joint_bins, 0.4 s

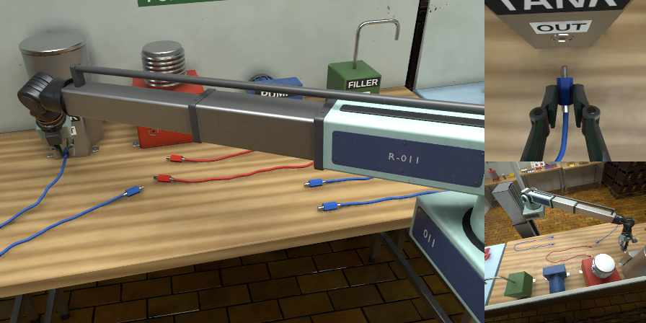R joints 37 87 214 298 -21 -72 56, 822 -685 66, 0 -42 -91, -100 -2 0, 18. Torso joints 661. Base. Camera 564 455 684, -16 -83 -53, -98 20 -2

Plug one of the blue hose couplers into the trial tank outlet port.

132 128 140 128 129 130 123 0 128 128 128 128
